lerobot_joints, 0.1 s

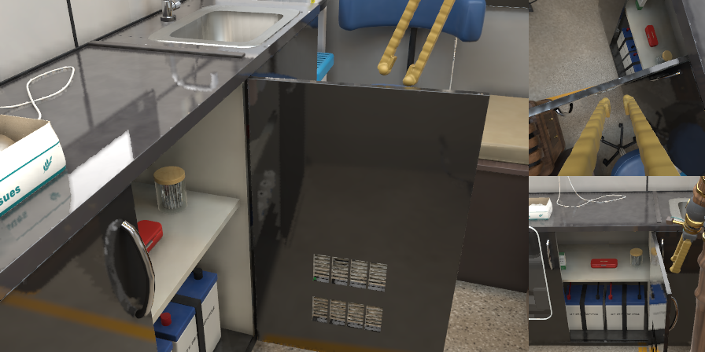R joints -7 18 131 35 13 71, 704 121 340, 32 16 -93, 94 -15 30, 34. Camera 584 1310 730, 30 -82 -48, -94 -33 -2
{"j1.pos": -6.8, "j2.pos": 18.3, "j3.pos": 131.3, "j4.pos": 34.6, "j5.pos": 12.6, "j6.pos": 71.3, "grip.pos": 24}

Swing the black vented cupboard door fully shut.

{"j1.pos": -5.9, "j2.pos": 21.1, "j3.pos": 131.5, "j4.pos": 31.1, "j5.pos": 16.6, "j6.pos": 74.6, "grip.pos": 24}
